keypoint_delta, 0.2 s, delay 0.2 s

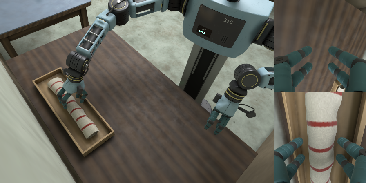R -262 763 489, -27 94 -22, 71 35 61, 63, tips 19 -40 131, 19 40 131, -19 40 131, -19 -40 131. L 320 658 327, -24 91 -35, -51 -42 -75, 29, tips 19 23 131, 19 -23 131, -19 -23 131, -19 23 131. Base. Camera 818, 4 81 59, 100 -5 0

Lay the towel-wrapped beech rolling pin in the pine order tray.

R538431534504502504497498498t500500500i500500500m500500500r500500500 L500500500498498497503501504t500500500i500500500m500500500r500501501 B500500500
